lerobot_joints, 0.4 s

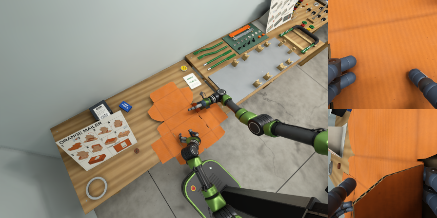R joints 19 26 42 93 -96 47, 643 -175 874, 43 74 -52, 13 -62 -77, 70, tips 0 -43 145, 12 45 147, -12 43 147. L joints -18 -1 94 48 -70 61, 530 -16 846, 54 -26 -80, -43 -90 0, 69, tips 0 44 145, 12 -42 147, -12 -42 145. Torso joints 677. Base. Camera 480 324 1885, 27 -31 -91, -69 -73 5
{"right_j1.pos": 18.8, "right_j2.pos": 26.2, "right_j3.pos": 41.9, "right_j4.pos": 93.2, "right_j5.pos": -96.3, "right_j6.pos": 47.1, "right_grip.pos": 56, "right_thumb_x.pos": 0.0, "right_thumb_y.pos": -43.4, "right_thumb_z.pos": 145.1, "right_index_x.pos": 11.5, "right_index_y.pos": 44.8, "right_index_z.pos": 146.6, "right_middle_x.pos": -11.5, "right_middle_y.pos": 43.3, "right_middle_z.pos": 146.9, "left_j1.pos": -17.7, "left_j2.pos": -0.7, "left_j3.pos": 93.9, "left_j4.pos": 48.0, "left_j5.pos": -70.3, "left_j6.pos": 61.3, "left_grip.pos": 55, "left_thumb_x.pos": 0.0, "left_thumb_y.pos": 43.8, "left_thumb_z.pos": 145.4, "left_index_x.pos": 11.5, "left_index_y.pos": -42.0, "left_index_z.pos": 146.5, "left_middle_x.pos": -11.5, "left_middle_y.pos": -42.2, "left_middle_z.pos": 145.0, "t1.pos": 677.3, "forward.pos": 0.0, "left.pos": 0.0, "turn_left.pos": 0.0}

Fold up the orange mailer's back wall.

{"right_j1.pos": 19.3, "right_j2.pos": 23.9, "right_j3.pos": 48.8, "right_j4.pos": 86.4, "right_j5.pos": -106.1, "right_j6.pos": 37.4, "right_grip.pos": 44, "right_thumb_x.pos": 0.0, "right_thumb_y.pos": -43.6, "right_thumb_z.pos": 145.2, "right_index_x.pos": 11.5, "right_index_y.pos": 37.3, "right_index_z.pos": 146.0, "right_middle_x.pos": -11.5, "right_middle_y.pos": 43.1, "right_middle_z.pos": 146.9, "left_j1.pos": -23.6, "left_j2.pos": -1.5, "left_j3.pos": 93.0, "left_j4.pos": 37.8, "left_j5.pos": -58.8, "left_j6.pos": 73.7, "left_grip.pos": 57, "left_thumb_x.pos": 0.0, "left_thumb_y.pos": 44.4, "left_thumb_z.pos": 145.4, "left_index_x.pos": 11.5, "left_index_y.pos": -42.7, "left_index_z.pos": 146.5, "left_middle_x.pos": -11.5, "left_middle_y.pos": -45.9, "left_middle_z.pos": 148.4, "t1.pos": 676.4, "forward.pos": 0.0, "left.pos": 0.2, "turn_left.pos": 0.0}
